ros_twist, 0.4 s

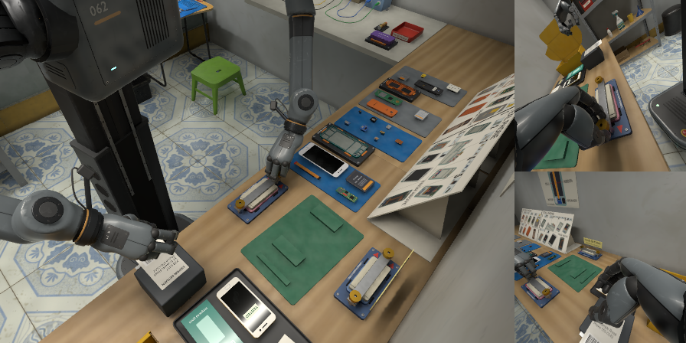R 321 -215 203, -4 58 -82, 100 7 0, 34, tips 17 21 123, 26 72 124, 6 72 125, -13 40 67. L 376 179 55, 0 -3 -100, -8 100 -3, 20, tips 17 -29 124, 25 -66 125, 6 -65 125, -13 -40 67. Base. Camera 682 -429 819, -35 57 -75, 84 54 2

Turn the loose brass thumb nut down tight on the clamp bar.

right_twist: {linear: {x: 0.000, y: 0.000, z: 0.000}, angular: {x: 0.00, y: 0.00, z: 0.00}}
right_gripper: {position: 0.035}
right_thumb: {thumb_x: 0.000, thumb_y: 0.000, thumb_z: 0.000}
right_index: {index_x: 0.000, index_y: 0.000, index_z: 0.000}
right_middle: {middle_x: 0.000, middle_y: 0.000, middle_z: 0.000}
right_ring: {ring_x: 0.000, ring_y: 0.000, ring_z: 0.000}
left_twist: {linear: {x: 0.000, y: 0.000, z: 0.000}, angular: {x: 0.00, y: 0.00, z: 0.00}}
left_gripper: {position: 0.002}
left_thumb: {thumb_x: 0.009, thumb_y: -0.065, thumb_z: -0.037}
left_index: {index_x: -0.001, index_y: 0.022, index_z: -0.014}
left_middle: {middle_x: 0.000, middle_y: 0.018, middle_z: -0.016}
left_ring: {ring_x: 0.000, ring_y: 0.000, ring_z: -0.006}
cmd_vel: {linear: {x: 0.000, y: 0.000}, angular: {z: 0.000}}
